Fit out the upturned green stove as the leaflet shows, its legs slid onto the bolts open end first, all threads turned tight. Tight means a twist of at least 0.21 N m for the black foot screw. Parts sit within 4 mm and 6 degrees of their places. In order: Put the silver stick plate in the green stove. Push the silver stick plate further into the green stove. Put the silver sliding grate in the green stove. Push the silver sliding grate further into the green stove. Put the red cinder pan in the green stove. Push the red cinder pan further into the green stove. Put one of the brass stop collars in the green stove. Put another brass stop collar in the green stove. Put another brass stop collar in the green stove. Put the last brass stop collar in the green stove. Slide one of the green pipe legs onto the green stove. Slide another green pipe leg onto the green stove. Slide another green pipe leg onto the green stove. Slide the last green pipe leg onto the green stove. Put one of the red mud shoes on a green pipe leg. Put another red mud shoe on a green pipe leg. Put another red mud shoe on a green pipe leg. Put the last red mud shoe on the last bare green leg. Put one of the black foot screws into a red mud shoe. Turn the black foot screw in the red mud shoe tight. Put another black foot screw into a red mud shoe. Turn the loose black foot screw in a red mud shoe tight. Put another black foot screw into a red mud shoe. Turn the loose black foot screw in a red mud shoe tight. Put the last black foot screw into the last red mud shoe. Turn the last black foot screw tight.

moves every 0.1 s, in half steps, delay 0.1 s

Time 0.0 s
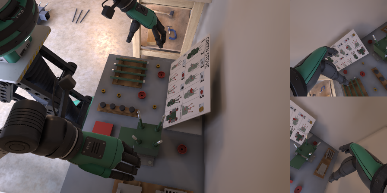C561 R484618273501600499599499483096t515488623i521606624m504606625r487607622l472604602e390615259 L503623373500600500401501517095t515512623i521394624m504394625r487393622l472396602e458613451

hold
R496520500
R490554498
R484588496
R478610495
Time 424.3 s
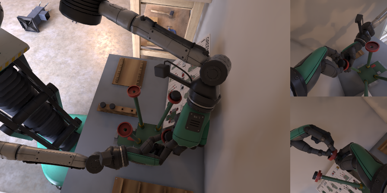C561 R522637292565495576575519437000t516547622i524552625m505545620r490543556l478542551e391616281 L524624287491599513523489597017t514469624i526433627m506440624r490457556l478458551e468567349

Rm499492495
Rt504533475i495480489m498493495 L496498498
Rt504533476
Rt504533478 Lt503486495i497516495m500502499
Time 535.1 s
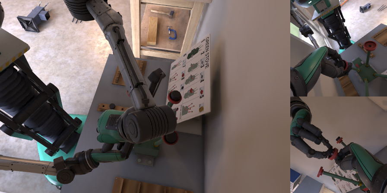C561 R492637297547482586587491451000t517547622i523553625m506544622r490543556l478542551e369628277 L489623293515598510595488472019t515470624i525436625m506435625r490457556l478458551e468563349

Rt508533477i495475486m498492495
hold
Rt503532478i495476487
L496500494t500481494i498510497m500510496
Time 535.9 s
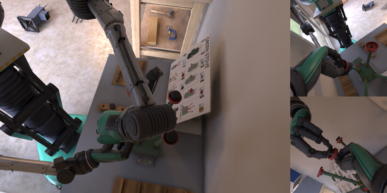C561 R492637297547482586587491451000t517548621i523553625m506544622r490543556l478542551e369628277 L489623292517598511598485484024t515473624i525433625m506434625r490457556l478458551e470563352

Rt504533479 L498498496492442494500t499501500i500498500m500497500
L500496498492442494500t499503499i500497500m500496500e526492565
L500496498492440492500i500498500
Rm498492495 L500498498492440492500t500502500r500501501l500501501
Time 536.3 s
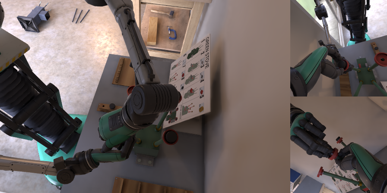C561 R492637297547482586587491451000t517547621i523553625m506544622r490543556l478542551e369628277 L489623292517598512594481528030t514476624i525430625m506430626r490457556l478458551e476562366

L500498498490442494500i499500500r500501502l500500503e516492570
L498498498490442494500t501500501r500500505l501502505
L498500498490442492500m500501500r500501504l500501503
Rm498491495 L498498498490442492500r500501507l501502505
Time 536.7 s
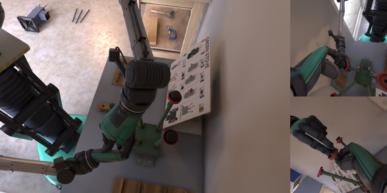C561 R492637297547482586587491451000t517547621i523553625m506544622r490543556l478542551e368628277 L489623292517598511571480567031t515476624i524430625m506430626r490458560l478460555e479560379

L498498496490442494500e503482548
L498500496490440494500r500501504l501501503
L498498496490432492500r500500502l500500502
L496500498488424490500l500500501
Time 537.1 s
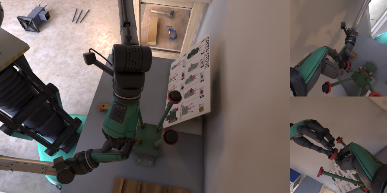C561 R492637297547482586587491451000t517547621i523553625m506544622r490543556l478542551e369627277 L489623293516598512531484593030t515476624i524430625m506430626r490460565l479461559e479556389

L496498496488420490500
L496498496488420490500
L496498496486420490500
L496500496486416490500
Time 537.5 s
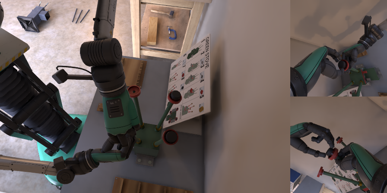C561 R492637297547482586587491451000t517547621i523553625m506544622r490543556l478542551e369628277 L489623293516598511472494596030t515476624i524430625m506430626r490459566l479461560e478552392

L496500496486406488500
L498500494486398486500e500506434
L496500494484390486500
L496500494484386486500
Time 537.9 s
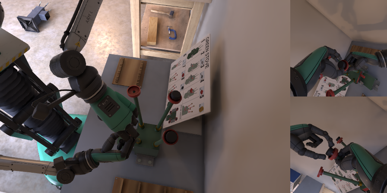C561 R492637297547482586587491451000t517547621i523553625m506544622r490543556l478542551e369628277 L489623293516598510410510542030t515476624i524430625m506430626r490459566l479461560e478554381

L496500494484384486500e483530392
L496504496488396488500
L494502496494440492500
L494502496500480496500
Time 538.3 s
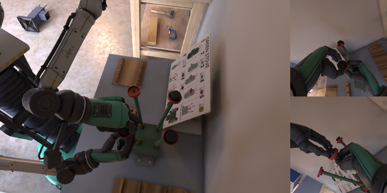C561 R492637297547482586587491451000t517547621i523553625m506544622r490543556l478542551e369628277 L489623293517598510403518484030t515476624i524430625m506430626r490459566l479461560e475560364

hold
hold
hold
L496500496502504502500t500499500i500501500m500502500
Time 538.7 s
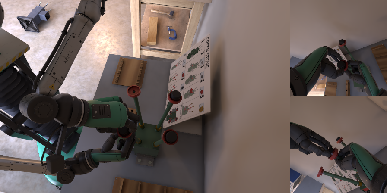C561 R492637297547482586587491451000t517547621i523553625m506544622r490543556l478542551e369628277 L489623293517598511403518484030t515476624i524430625m506430626r490459566l479461560e475560363

L494500496502508502500t500495500i500505500m500505500
L496498496502512502500m500506500
L498498496506524502500t500495500i500503500m500501500
L498500494510560506500t500498500m500502499e511472546
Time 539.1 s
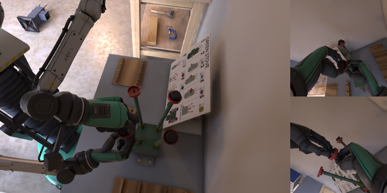C561 R492637297547482586587491451000t517547621i523553625m506544622r490543556l478542551e369628277 L488623293516598511402517495023t515472625i524433626m506433626r490459566l479461560e476559366

L498500494516594512500t501484495i498509497m500509496r500500499l500500499
L500498498518610513500t503469487i497517494m499518492r500500497l501500497
L500498498518612513500t505459479i497521492m499523489e509480596
L502498496516606512500r500500497l501499497
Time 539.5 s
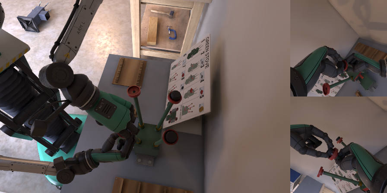C561 R492637297547482586587491451000t517547621i523553625m506544622r490543556l478542551e368628277 L488624293516598513432502573019t517469624i524436625m506435625r490459563l479461557e479554384

L502496496514600512500t503460480i497521492r500500497l501500497e498478556
L502496494512592510500l500500498
L502496492512584510500t502463481i497519493m499521490r500500497l500500498
Ri495474486 L502496492512578510500t501466484i497517494m500518492l500500498
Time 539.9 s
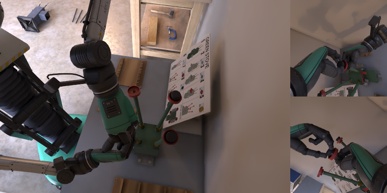C561 R492637297547482586587491451000t517548621i523553625m506544622r490543556l478542551e369628277 L488624293517598512485490598018t517469624i524436625m505435625r490460560l479461554e478551392

L504498492512578510500t500469486i497515495m500517493r500499497l500499498
L502498490512580510500t499471488i497514496m501515494l500499498e503520472
L502498490512584512500t498473489i498513496m500514494r500499498e503520454
L502498490514596514500t498474490l500499499e500528434
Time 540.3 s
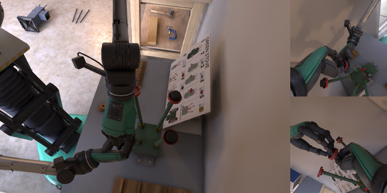C561 R492637297547482586587491451000t517548621i523553625m506544622r490543556l478542551e369628277 L488623293517598512544482588019t518470624i524436625m505435625r490459557l479460552e479555387

L500500488518608513500t497476491i498512496m500513495r499499499l500499499e493532408
L498500488518614513500t497477491i498511496m500512495e483526386
L496500488518616515500r500499499e468520375
L496502488520616515500t496476491r500499499e452516367
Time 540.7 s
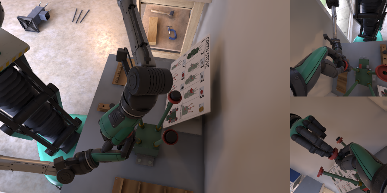C561 R492637298547482586587491451000t517548621i523553625m506544622r490543556l478542551e369628277 L489623293517598511595481523019t518470624i524436625m505435626r490458556l478459551e476560365

L494502486518608513500t497471488i497514495m500515493
L492500488512568508500t498467485i497516494m500517492
L490500488506524504500t498466485i497517494m500518492
Rt505533479 Lt498466484
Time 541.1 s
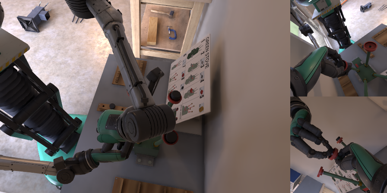C561 R492637298547482586587491451000t517548621i523553625m506544622r490543556l478542551e369628277 L489623293516598511595487472019t517470624i525437625m506435626r490457556l478459551e468562349

hold
L496500494t497467485i496515495m499517492
Rt505533478
L496500492
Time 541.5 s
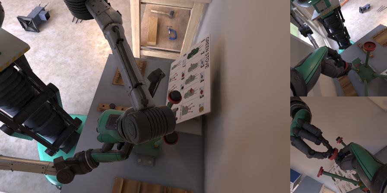C561 R492637297547482586587491451000t517548621i523553625m506544622r490543556l478542551e369628277 L489623293516598511595488472019t516470624i524437625m506435626r490457556l478459551e468562349

Rt506533478
L498500494
hold
Rt504533479
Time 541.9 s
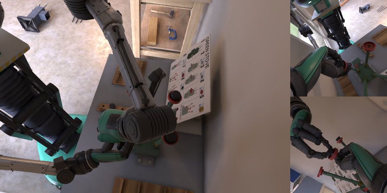C561 R492637297547482586587491451000t517548621i523553625m506544622r490543556l478542551e369628277 L490623293516598511595488471019t514469624i524437625m506434626r490457556l478459551e468562349

Rt504532478i495475486m498492495
Lt501469487i498515495
Rm498492496 L494500490500498498500t500485495i499507498m500509497
Rm498493496 L490500486500494498500t501500500i500499500m500501500
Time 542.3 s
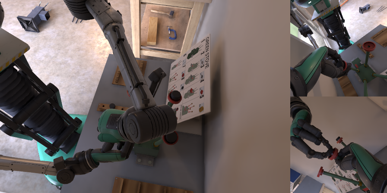C561 R492637297547482586587491451000t517548621i523553625m507544622r490543556l478542551e369628277 L490623293516598511595487472019t514470624i525437625m506434626r490457556l478459551e468562349

L490500486496478498500t500501500m500499500
L492500486494458496500t499501500i499498500m500498500
Rt504533479i495474485 L498498492492444494500t498500499i499498500m500497500
L500496496490440492500t498501499i499498500m500496500e532492565
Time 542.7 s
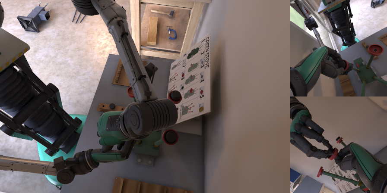C561 R492637297547482586587491451000t518548621i523553625m507545622r490543556l478542551e369628277 L489623292516598512599484499025t514473624i524433625m506432626r490457556l478459551e472562356

L500496498490442492500t500503500i500496500r500502503l501502502
L498496498490442494500i500496500m500499500r500502506l501502505
L498498496490442494500t501502501r500501504l501502505e518488568
L500498496490442494500i500501500r500500503
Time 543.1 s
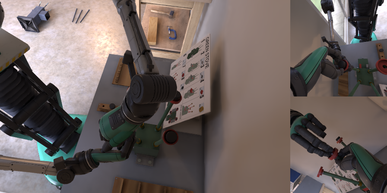C561 R492637297547482586587491451000t518547621i523553625m507545622r490543556l478542551e369628277 L489623292517598511585480548031t514476624i524429625m506430626r490459561l479461556e477560371

L498498496490442494500t501500500i500501500m501500499r500500502l500500502
L498498496490442492500l500500502
L498498498492442492500r500500502e504480554
L498498498490442494500r500500502l500500502
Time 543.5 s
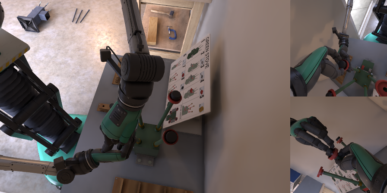C561 R492637297547482586587491451000t517547621i523553625m507545622r490543556l478542551e369628277 L489623293517598512560481578031t515476624i524430625m507430625r490459563l479461558e479557383

L498500496490438492500r500500502e499468538
L498500496490430492500r500500502l500500502
L496498496488426492500e493452526
L494498496488428490500r500501501
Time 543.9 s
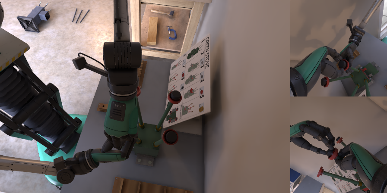C561 R492637297547482586587491451000t517547621i523553625m507544622r490543556l478542551e369628277 L489623293516598512513486598031t515476624i524430625m507430625r490459565l478461560e478549390

L494498496488430490500e492460498
L496498494488430492500
L498500494488426492500
L496500496488416490500e499496466
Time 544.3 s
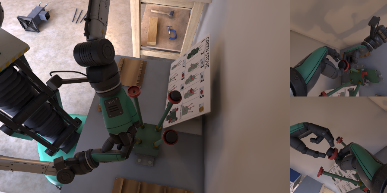C561 R492637297547482586587491451000t517547621i523553625m507544622r490543556l478542551e369628277 L489623293516598511453497588031t515476624i524430625m507430625r490460566l478461560e477544389

L496498494486408488500
L496498494484398486500e496508424
L496500494484390486500
L496502494484384486500e485526396
